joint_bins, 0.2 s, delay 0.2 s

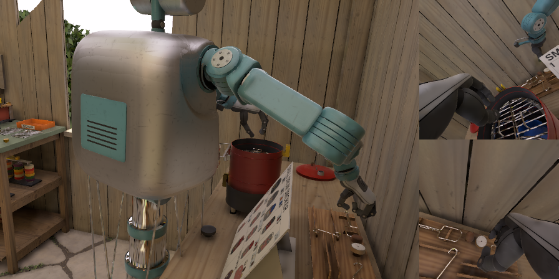R joints -36 68 15 111 36 -68 116, 316 -532 939, 22 26 -94, 7 -97 -25, 11, tips 17 29 106, 18 66 108, 6 43 75. L joints 41 -1 -62 112 12 -75 27, 376 -163 1107, 23 -26 -94, -60 72 -35, 21, tips 15 -29 125, 21 -64 125, 4 -65 125. Torso joints 439. Base. Camera -684 -689 1401, 79 55 -27, 58 -81 6

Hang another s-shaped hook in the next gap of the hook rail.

142 119 106 112 112 115 132 30 128 127 128 128 127 128 128 128 127 128 128 128 128 128 128 128 55 128 128 128 128 128 128 128 128 128 128 128 128 128
